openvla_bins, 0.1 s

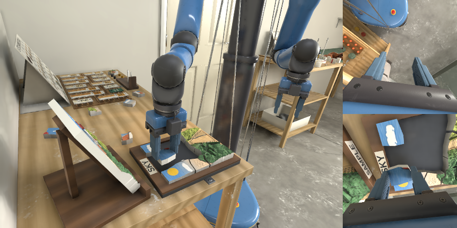R -18 101 585, -5 89 46, 85 -20 49, 48. L 432 -10 802, -5 89 44, 91 22 -35, 60. Base. Camera 416, 5 -90 -44

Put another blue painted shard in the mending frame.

128 128 128 132 126 131 104 128 128 128 128 128 128 162 128 128 128
